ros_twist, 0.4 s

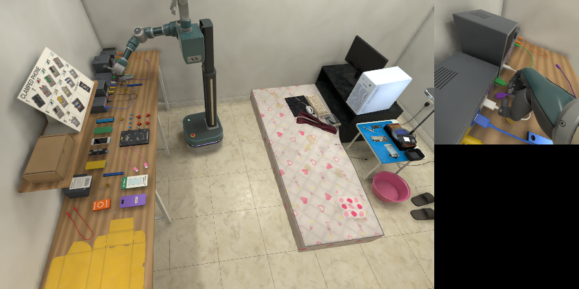R 677 -181 45, 38 -9 -92, -13 -99 5, 14, tips 17 27 107, 17 68 108, 6 44 76, -10 40 66, -21 39 60. Base. Camera 262 1647 1305, -15 -58 -80, -97 26 -1

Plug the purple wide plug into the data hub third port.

twist: {linear: {x: -0.009, y: -0.001, z: 0.013}, angular: {x: -0.01, y: 0.00, z: 0.00}}
gripper: {position: 0.009}
thumb: {thumb_x: 0.000, thumb_y: 0.011, thumb_z: -0.001}
index: {index_x: 0.002, index_y: -0.012, index_z: -0.001}
middle: {middle_x: 0.000, middle_y: 0.000, middle_z: -0.004}
ring: {ring_x: 0.000, ring_y: 0.000, ring_z: 0.000}
little: {little_x: 0.000, little_y: 0.000, little_z: 0.000}
cmd_vel: {linear: {x: 0.000, y: 0.000}, angular: {z: 0.000}}
